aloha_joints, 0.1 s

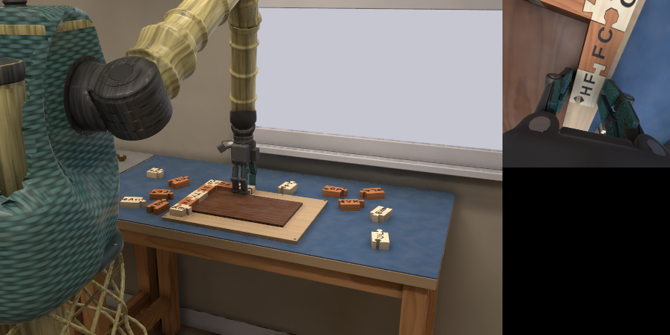R joints 121 7 8 100 -27 -23 118, 745 -214 40, 0 0 -100, 99 -10 0, 55. Torso joints 718. Base. Camera -841 -752 678, 90 29 -33, 30 -95 -1
[2.108, 0.127, 0.133, 1.740, -0.463, -0.407, 2.060, 0.49, 0.718, 0.000, 0.000, 0.000]

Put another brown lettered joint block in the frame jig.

[2.120, 0.129, 0.133, 1.746, -0.460, -0.413, 2.057, 0.49, 0.718, 0.000, 0.000, 0.000]
